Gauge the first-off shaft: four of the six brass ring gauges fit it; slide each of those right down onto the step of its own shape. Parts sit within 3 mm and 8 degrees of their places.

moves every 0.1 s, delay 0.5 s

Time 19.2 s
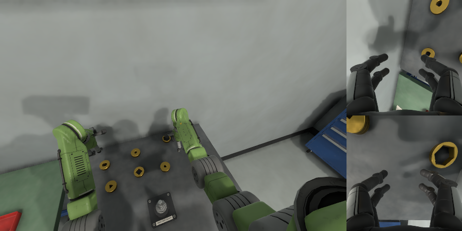C543 R511684381500600501462499592070t518457647i518542647m482542647r482458646e533621305 L400645358481587546542550424070t518543647i518457646m482457646r482543646e438628266

hold
hold
R501498497
R501498497
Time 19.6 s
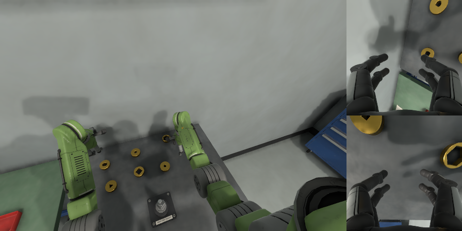C543 R512684377500600500462500592070t518457647i518542647m482542647r482458646e533623303 L400645359481587546542550424070t518543647i518457646m482457646r482543646e438628267

hold
hold
hold
B507499508
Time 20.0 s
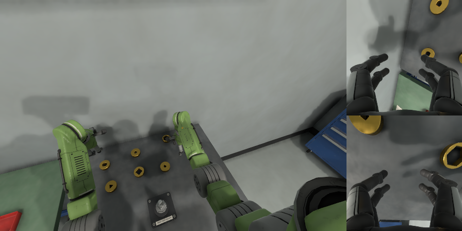C543 R512684377500600500462500592070t518457647i518542647m482542647r482458646e534623303 L400645358481587546542550424070t518543647i518457646m482457646r482543646e438628266

B518498521
B528498534
B533498539
B530498536
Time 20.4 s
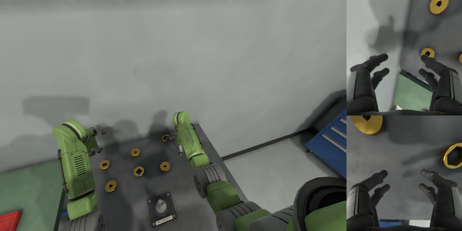C543 R512684377500600500462500592070t518457647i518542647m482542647r482458646e534623303 L400645358481587546542550424070t518543647i518457646m482457646r482543646e438628266

B521498524
hold
hold
hold
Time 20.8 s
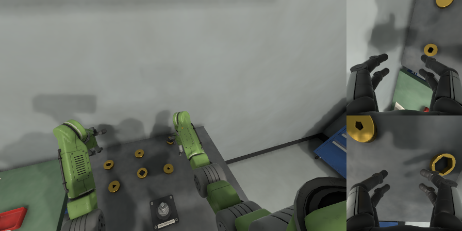C543 R511683378500600500462500592070t518457647i518542647m482542647r482458646e531623308 L400644360481586547542550425070t518543647i518457646m482457646r482543646e436628270

hold
hold
hold
hold
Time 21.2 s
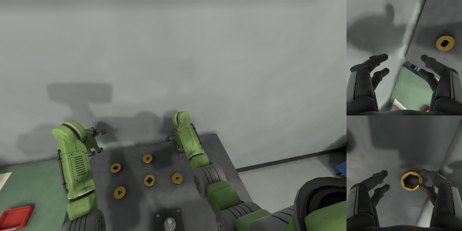C543 R512684375500600499462501592070t518457647i518542647m482542647r482458646e535623299 L401645356481587546542550424070t518543647i518457646m482457646r482543646e439628263

hold
hold
hold
R502498500500492500500 L501498497
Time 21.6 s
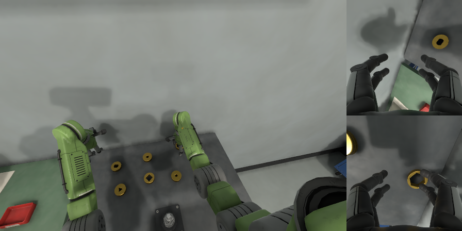C543 R511683378500600500462500592070t518457647i518542647m482542647r482458646e533623305 L400645359481586547542550425070t518543647i518457646m482457646r482543646e437628269

R502498505501483500500
R503498508506475501500
R504498509511469501500
R505497509510466500500
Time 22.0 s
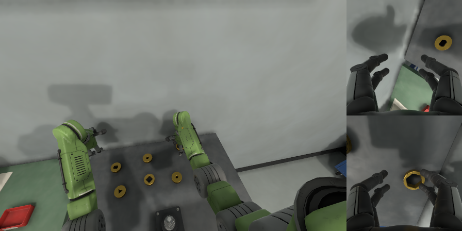C543 R512683377500600500462500592070t518457647i518542647m482542647r482458646e534623302 L400645358481587546542550424070t518543647i518457646m482457646r482543646e438628266

R505495508507465498500
R505497508502466497500
R504500508497469496500
R502503506493476496500
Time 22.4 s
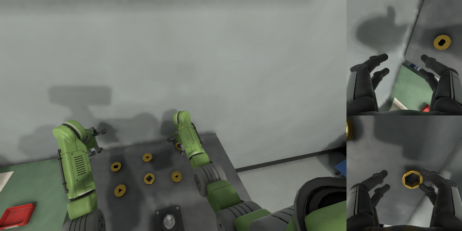C543 R513683380498600508432493573070t518457647i518542647m482542647r482458646e535624300 L400645358481587546542550424070t518543647i518457646m482457646r482543646e438628266

R500505503491484496500
R500502501494492498500
R501499499498498499500
hold
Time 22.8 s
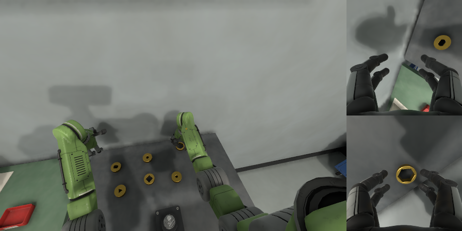C543 R514682384496599511407493536070t518457647i518542647m482542647r482458646e535622304 L400645359481586546542550424070t518543647i518457646m482457646r482543646e438628267

hold
R497507498t500503500i500497500m500497500r500503500
R493515499t500508500i500492500m500492500r500509500
R495515500t500512500i500488500m500488500r500512500
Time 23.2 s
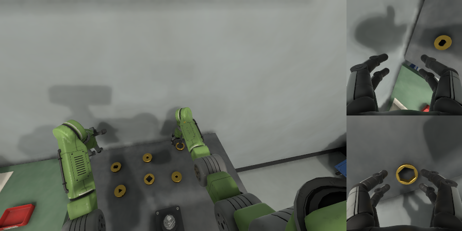C543 R515684385500600500401500516070t518457647i518542647m482542647r482458646e534617309 L400645358481587546542550424070t518543647i518457646m482457646r482543646e438628266

R498511500500500500500t500512500i500488500m500488500r500512500
R500507499t500505500i500496500m500496500r500503500
R501503498t500509498i500486497m500486497r500514497
Rt500521493i500470489m500470489r500531489
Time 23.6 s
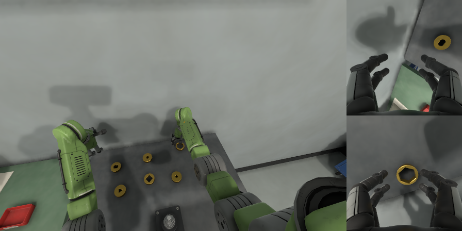C543 R514686385500600500401500516067t518458647i518541647m482541647r482459646e533617311 L400645358481586546542550424070t518543647i518457646m482457646r482543646e438628267

Rt500532486i500456478m500455478r500545478
Rt500533486i500455477m500454477r500545477
Rt499531486m500455477
Ri500456478
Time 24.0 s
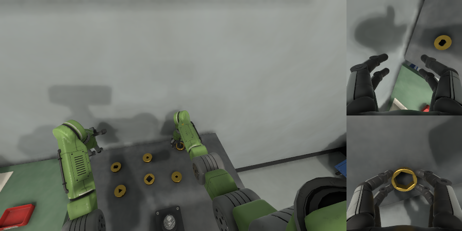C543 R513690385500600500401500516045t518469647i518531647m482531647r482469646e533617311 L400645358481587546542550424070t518543647i518457646m482457646r482543646e438628266

Rm500456478
R501499500
hold
hold
R500499499
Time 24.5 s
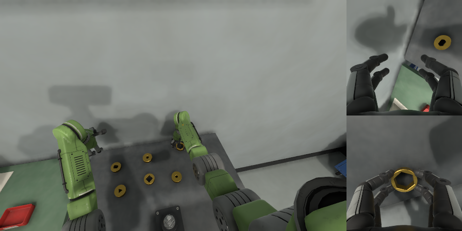C543 R513691385500600500401500516039t519473645i518528645m482528646r482472645e533618311 L400645358481587546542550424070t518543647i518457646m482457646r482543646e438628266

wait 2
R500488499
R500476499
R501466499
R501462498
R501467498
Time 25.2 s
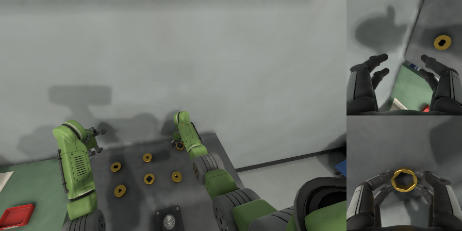C543 R513691385500600500401500516039t519473645i518528645m482528646r482472645e533617311 L400645358481587546542550424070t518543647i518457646m482457646r482543646e438628266

R500477499
R500488500
R500495500
hold
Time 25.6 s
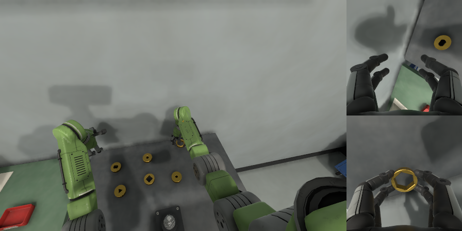C543 R513678385500600501401500516039t519473645i518528645m482528646r482472645e533615310 L400645358481587546542550424070t518543647i518457646m482457646r482543646e438628266

hold
R501498498 B500500499
B496504490
B488509473
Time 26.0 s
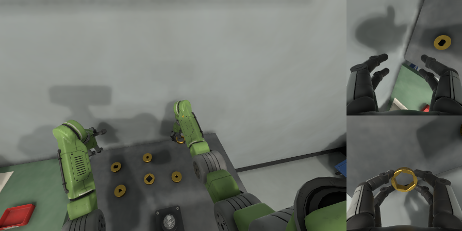C543 R513672385500600500401500516039t519473645i518528645m482528646r482472645e533613310 L400645358481587546542550424070t518543647i518457646m482457646r482543646e438628266

B480515456
B475520445
B473522441
B474520444
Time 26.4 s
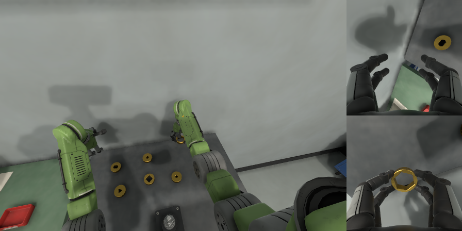C543 R513672385500600500401500516039t519473645i518528645m482528646r482472645e532613310 L400645358481587546542550424070t518543647i518457646m482457646r482543646e437628265

B479516454
B486511470
B494505487
hold
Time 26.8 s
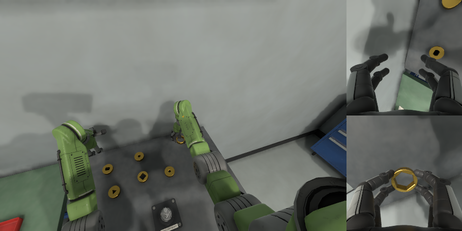C543 R513672385500600500401500516039t519473645i518528645m482528646r482472645e531613313 L400644358481586547542550425070t518543647i518457646m482457646r482543646e437628267

hold
hold
Rt499530487i501456478m501456477r501544477
hold
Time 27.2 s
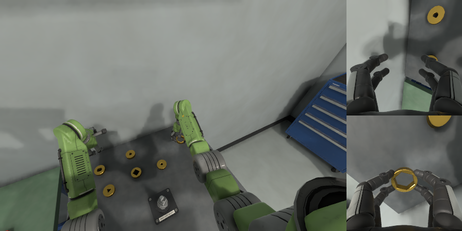C543 R513672386500600500401500516039t519473645i518528645m482528646r482472645e533613313 L400645360481586547542550425070t518543647i518457646m482457646r482543646e438628269

hold
hold
hold
Ri501456478m501456477r501544477
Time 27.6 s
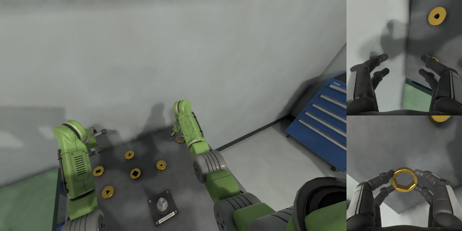C543 R513672385500600500401500516039t519473645i518528645m482528646r482472645e533613309 L400645358481587546542550424070t518543647i518457646m482457646r482543646e438628265

R500498496i501456478m501456477r501544477
R498494485500497500500i501456478m501456477r501544477
R494491473500494500500i501456478m501456477r501544477
R490489459500492500500i501456478m501456477r501544477
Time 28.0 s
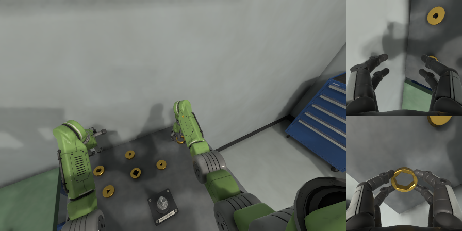C543 R513672386500600500401500516039t519473645i518528645m482528646r482472645e533613311 L400645359481587546542550424070t518543647i518457646m482457646r482543646e438628267

R487488449500490500500i501456478m501456477r501544477
R485488445500489500500i501456478m501456477r501544477
R485488444499488499500i501456478m501456477r501544477
R485488444499488499500i501456478m501456477r501544477
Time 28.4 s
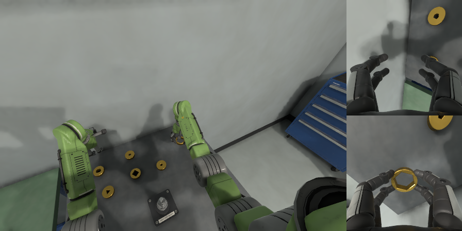C543 R511670379500600500401500512039t519473645i518528645m482528646r482472645e533615305 L400645358481587546542550424070t518543647i518457646m482457646r482543646e438628266

R485488444499488500500i502456478m502456477r502544477
R486488444498488500500i502456478m502456477r502544477
R486488444498488500500i502456478m502456477r502544477
R485489444499488500500i502456478m502456477r502544477
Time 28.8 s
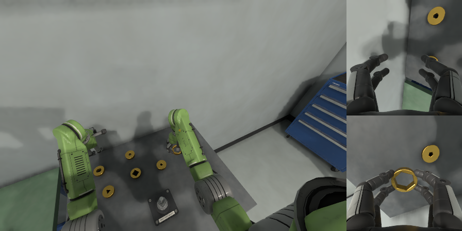C543 R504665354500600501400500494039t519473645i518528645m482528646r482472645e534620287 L400645359481587546542550424070t518543647i518457646m482457646r482543646e438628267

R486490446499489499500i502456478m502456477r502544477
R487492450498490499500i502456478m502456477r502544477e512491476 Le500501501
R488495454498491500500i502456478m502456477r502544477
R489498458499491500500i502456478m502456477r502544477
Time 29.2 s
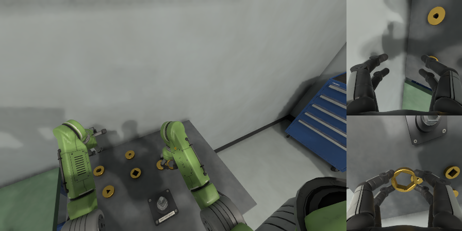C543 R499660334499600501402500478039t519473645i518528645m482528646r482472645e538620270 L400645359481587546542550424070t518543647i518457646m482457646r482543646e438628267

R491501464499492500500i502456478m502456477r502544477
R494502474499494500500i502456478m502456477r502544477
R497503483i502456478m502456477r502544477
R498504491499499500500i502456478m502456477r502544477
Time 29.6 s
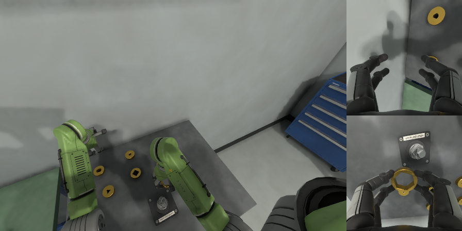C543 R493657312500600501407500464039t519473645i518528645m482528646r482472645e544619259 L400645359481587546542550424070t518543647i518457646m482457646r482543646e438628267

R500504497i502456478m502456477r502544477
R501503499i502456478m502456477r502544477
Ri502456478m502456477r502544477
Ri502456478m502456477r502544477
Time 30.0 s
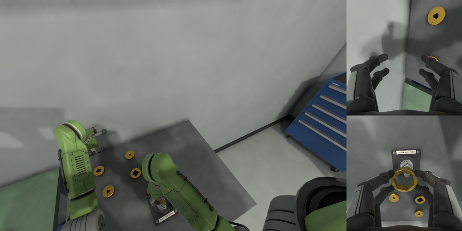C543 R490659300500600500410501456039t519473645i518528645m482528646r482472645e547620255 L400645359481587546542550424070t518543647i518457646m482457646r482543646e438628267

Ri502456478m502456477r502544477
Ri502456478m502456477r502544477
Ri502456478m502456477r502544477
R499501500i502456478m502456477r502544477
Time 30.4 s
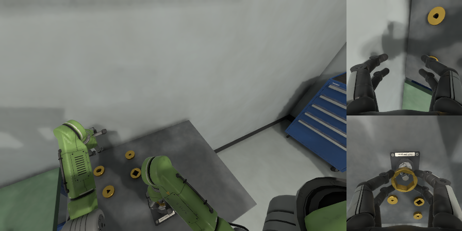C543 R490660300500600500410500456039t519473645i518528645m482528646r482472645e547621254 L400645359481587546542550424070t518543647i518457646m482457646r482543646e438628267

R497503501500500501500i502456478m502456477r502544477
R497511500i502456478m502456477r502544477
R499521499i502456478m502456477r502544477
R500527499i502456478m502456477r502544477
R501529499i502456478m502456477r502544477
R501523499i502456478m502456477r502544477
R501515499i502456478m502456477r502544477
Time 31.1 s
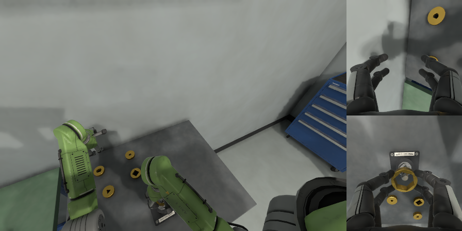C543 R489661301500600500410499456039t519473645i518528645m482528646r482472645e547623255 L400645359481587546542550424070t518543647i518457646m482457646r482543646e438628267

R501510499i502456478m502456477r502544477
R501508499i502456478m502456477r502544477
R500508498i502456478m502456477r502544477
R500507498i503456478m502456477r502544477
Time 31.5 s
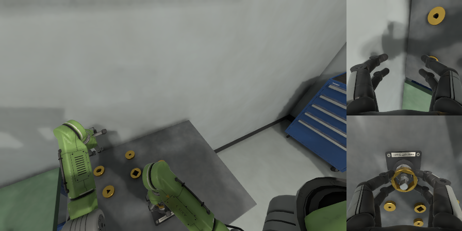C543 R489673300500600499410500456039t519473645i518528645m482528646r482472645e548629254 L400645359481587546542550424070t518543647i518457646m482457646r482543646e438628267

R501505499i503456478m503456477r503544477
Ri503456478m503456477r503544477
Ri503456478m503456477r503544477
Ri503456478m503456477r503544477
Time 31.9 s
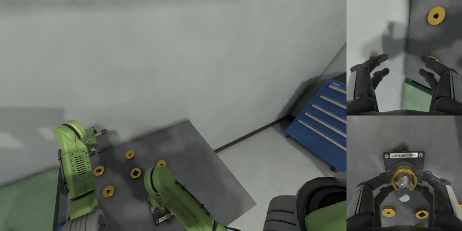C543 R489679300500600500410500456039t519473645i518528645m482528646r482472645e548631253 L400645359481587546542550424070t518543647i518457646m482457646r482543646e438628267

Rt499529489i503458480m503457479r503543479
Rt499514496i501478493m501477493r501522493
R500499498t500499500i500499500m500499500r500500501
Ri500501500m500501500r500499500
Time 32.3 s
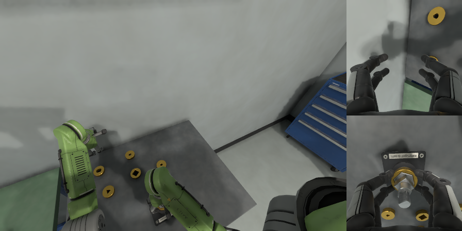C543 R489680301500600500410500456039t519473645i518528645m482528646r482472645e548632254 L400645359481587546542550424070t518543647i518457646m482457646r482543646e438628267

Rt500499500i500501500m500501500
R501492499t500499500i500502500m500501500r500500499
R501480499t500498500i500503500m500502500r500498500
R500469499501500500500t499490500i500510500m500509500r500491500
R500465499t499488500i500512500m500512500r500488500
R493467507501499501500r500491500
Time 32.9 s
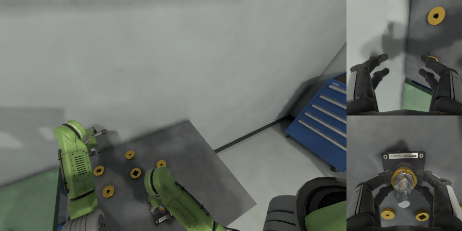C543 R489680300500600500410500456043t519470646i518530646m482530646r482469646e548632253 L400645359481587546542550424070t518543647i518457646m482457646r482543646e438628267

R482472518502497503500e481483515 Le500501501
R472484529506495506500t500499501i500502501r500498501
R465498536511494511500
R462512538513493514500
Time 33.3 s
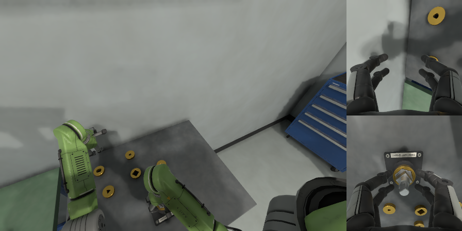C543 R489670300499600501410500456056t519464646i518536646m482535646r482464646e547627254 L400645359481587546542550424070t518543647i518457646m482457646r482543646e438628267

R462520537514493515500
R463525536510493509500
R463526537503493500500
R464527536496494493500
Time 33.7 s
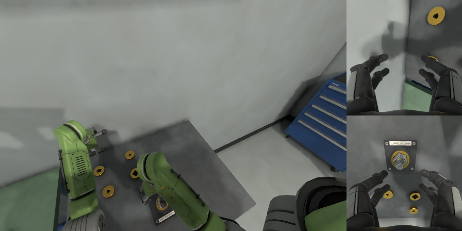C543 R477662312490599509414496449070t518457647i518543647m482543646r482457647e539626261 L400646359481587546542550424070t518543647i518457646m482457646r482543646e438629267

R466527534492494489500
R473525526490495488500
R486521513490497488500
R496514503493498491500
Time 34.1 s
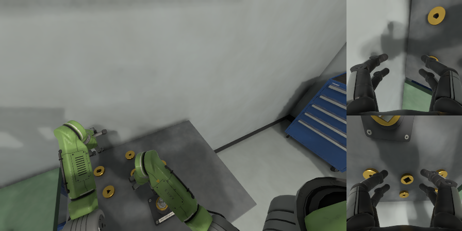C543 R462671327478596519420493441070t518457647i518543647m482543646r482457647e530632269 L400646359481587546542550424070t518543647i518457646m482457646r482543646e438629267

R501506499
hold
hold
hold
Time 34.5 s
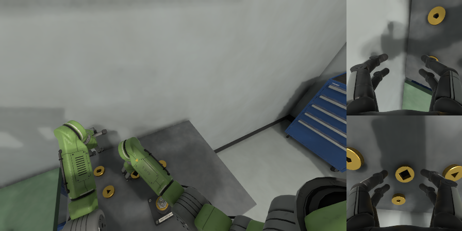C543 R450683339496600502424499435070t518457647i518543647m482543646r482457647e511622286 L400646358481587546543550424070t518543647i518457646m482457646r482543646e439629266

R499507501t500505500i500495500m500494501r500505500
R497514502t500511500i500489500m500488501r500511500
R499514501t500512500i500488500m500488501r500512500
R500510500t500512500i500488500m500488500r500512500
